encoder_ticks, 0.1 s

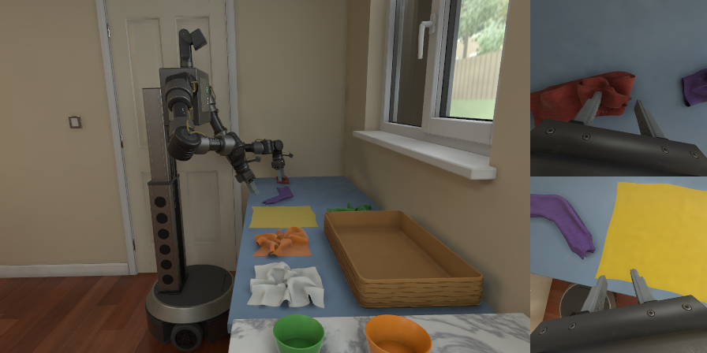R joints 12 55 -43 123 -52 -49 90, 388 -300 897, 40 16 -90, 39 -92 0, 42. L joints 19 -9 3 79 42 -87 -63, 545 230 830, 17 -12 -98, -35 -93 6, 58. Torso joints 895. Base. Camera 431 -1753 1299, 1 98 -22, 100 -1 -2
2185,2678,1563,3445,1458,1490,3069,42,2260,1949,2080,2946,2523,1059,1333,58,895,0,0,2048

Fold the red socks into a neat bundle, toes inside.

2186,2678,1563,3445,1457,1490,3070,42,2263,1950,2089,2942,2518,1059,1330,36,895,0,0,2048
